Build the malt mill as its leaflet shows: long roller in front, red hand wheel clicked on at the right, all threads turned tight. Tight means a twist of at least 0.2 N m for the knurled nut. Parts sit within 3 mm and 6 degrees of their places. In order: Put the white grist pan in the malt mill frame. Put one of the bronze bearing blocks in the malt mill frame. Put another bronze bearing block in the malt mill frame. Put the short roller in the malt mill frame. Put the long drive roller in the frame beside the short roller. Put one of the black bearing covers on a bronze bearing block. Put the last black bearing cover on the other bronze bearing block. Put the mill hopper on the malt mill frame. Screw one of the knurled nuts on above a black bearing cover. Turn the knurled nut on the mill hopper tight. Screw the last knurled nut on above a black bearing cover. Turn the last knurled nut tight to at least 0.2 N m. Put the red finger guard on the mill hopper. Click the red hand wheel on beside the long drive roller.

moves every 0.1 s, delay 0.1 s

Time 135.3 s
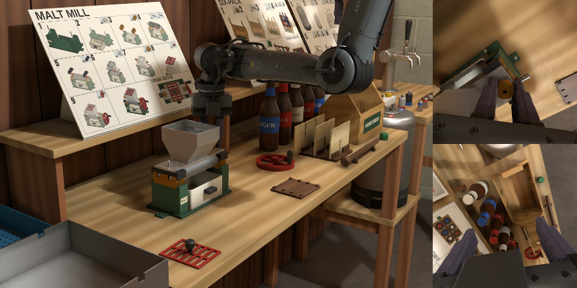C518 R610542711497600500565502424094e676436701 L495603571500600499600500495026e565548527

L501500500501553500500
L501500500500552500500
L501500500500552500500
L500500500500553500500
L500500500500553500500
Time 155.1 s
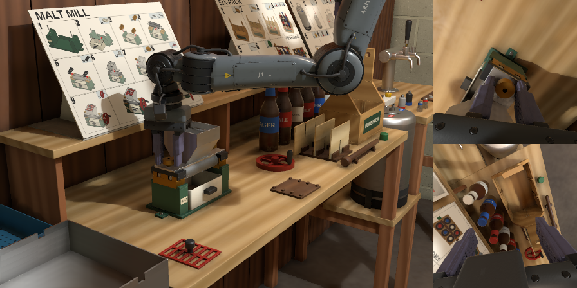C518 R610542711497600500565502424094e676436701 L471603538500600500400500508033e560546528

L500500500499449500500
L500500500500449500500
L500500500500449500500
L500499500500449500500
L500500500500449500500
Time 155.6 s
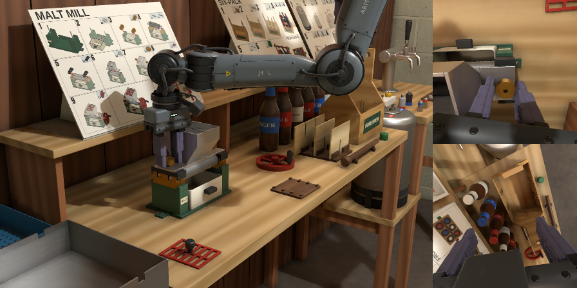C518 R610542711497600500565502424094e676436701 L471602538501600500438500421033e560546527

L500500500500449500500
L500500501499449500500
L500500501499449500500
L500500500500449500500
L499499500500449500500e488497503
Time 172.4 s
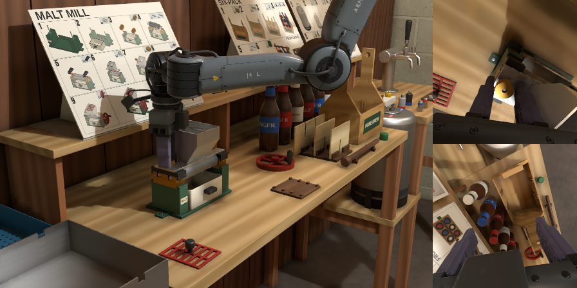C518 R610542711497600500565502424094e676436701 L471603538500600501512499599033e554545528

L500500499499449500500
L500500500499449500500
L500500500499449501500
L500500500500449501500
L500500500500449500500
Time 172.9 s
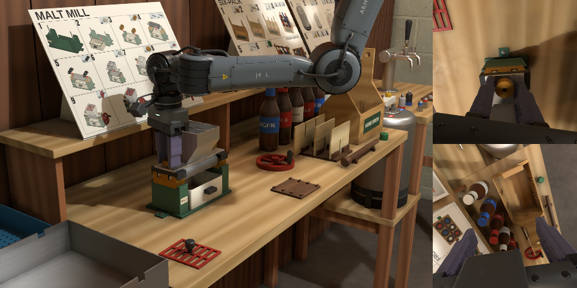C518 R610542711497600500565502424094e676436701 L471603538500600500424500565033e559546528

L500500500500449500500
L500500500500449500500
L501500500500449500500
L500500500499449500500
L500500500499449500500
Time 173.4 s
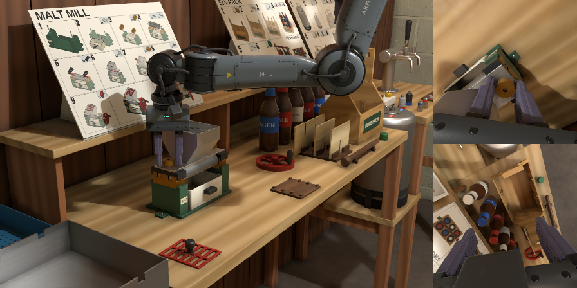C518 R610542712497600500565502424094e676436701 L471603538500600500404500473033e561547527

L500500500500449500500
L500500500500449500500
L500500501500449500500
L499500500500449500500
L500500500500449500500
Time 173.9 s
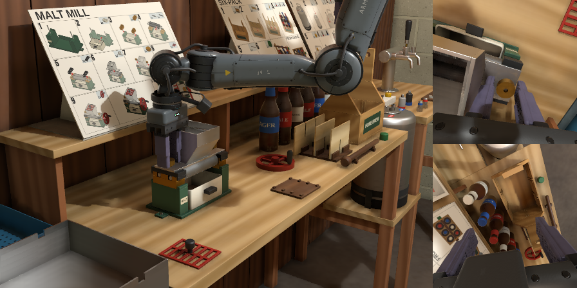C518 R610542712497600500565502424094e676436701 L471603538500600500469500405033e559546527

L500500501500449500500e490497501
L500500501500449500500
L499499500500449500500
L500500499500449499500
L500500500500448499500
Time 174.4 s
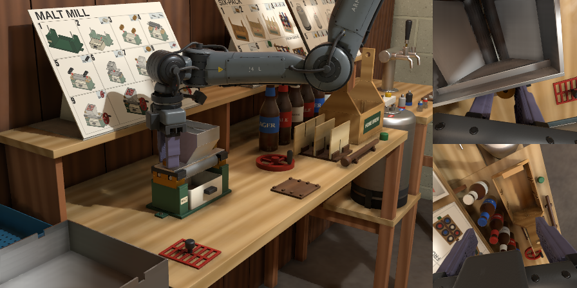C518 R610542711497600500565502424094e676436701 L471603538500600501562500422033e554545529

L500500500500449500500
L500500500500449500500
L500500500500449500500e493497503
L499500500499449500500e497499500
L500501499500449499500e500500499
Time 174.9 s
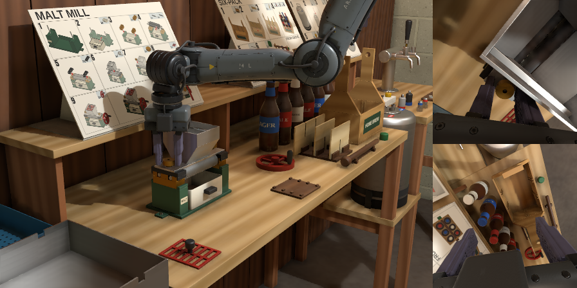C518 R610542712497600500565502424094e676436701 L471603539500600500600500508033e550543531

L500500499500461500500
L500500500500481500500e501500499
hold
hold
hold
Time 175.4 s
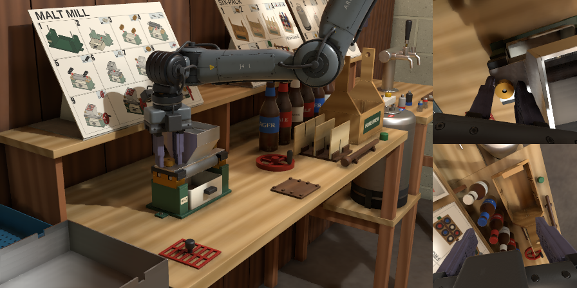C518 R610542712497600500565502424094e676436701 L471603538500600501590500543033e551543531

L500500500500500500467
hold
hold
hold
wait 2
L500500500500513500500
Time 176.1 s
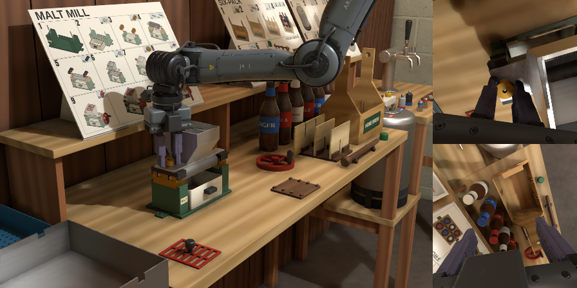C518 R610542711497600500565502424094e676436701 L471603538500600501590500543026e551543531

L500500500500534500500
L500500500500548500500
L500500500500552500500
L500500501500553500500
L500500501500554500500
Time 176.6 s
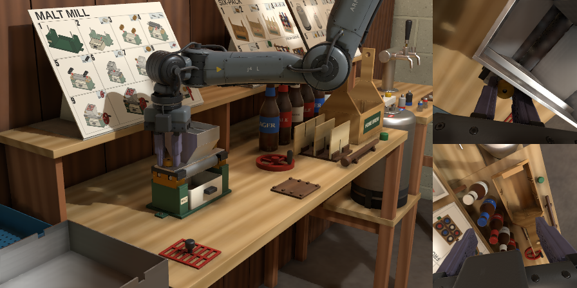C518 R610542711497600500565502424094e676436701 L471603538500600501593500462026e556545528

L500500501500553500500
L500500501500552500500
L500500501500552500500
L500500501500552500500
L499500501500553500500
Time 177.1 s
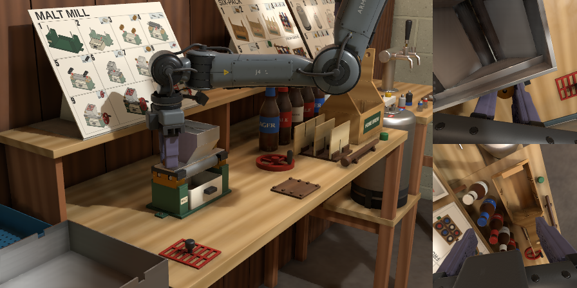C518 R610542711497600500565502424094e676436701 L471603538501600500517500402026e559547527

L499500501500553500500
L500500501500552500500
L500500501500552500500
L500500501500553500500
L500500501500553500500
